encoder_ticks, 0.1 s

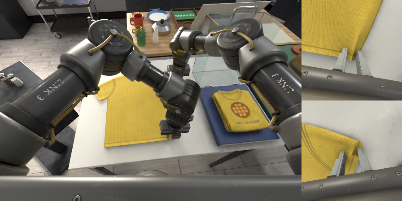R joints 89 1 -129 48 -58 24 -41, 651 -144 14, 0 0 -100, 10 -99 0, 29. L joints 90 -21 -117 97 -63 -3 32, 340 -93 14, 0 0 -100, 10 -99 0, 22. Torso joints 735. Base. Head 0 56. Camera 120 0 619, 56 0 -83, 0 -100 0
3059,2057,577,2598,1390,2319,1583,29,3073,1814,715,3148,1332,2017,2416,22,735,0,0,2048,2047,2685

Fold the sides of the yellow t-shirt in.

3055,2053,576,2593,1391,2318,1584,19,3071,1818,713,3150,1334,2014,2414,19,735,0,0,2048,2045,2684
